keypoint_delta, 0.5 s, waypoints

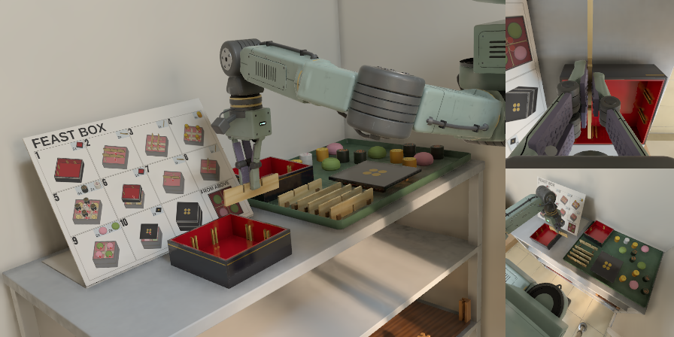R -35 336 1084, -3 100 -3, 71 0 -71, 3. Base. Camera 458, -3 28 96, 100 10 0

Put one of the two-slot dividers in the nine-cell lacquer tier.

R442506425497499490491499497 B500500500
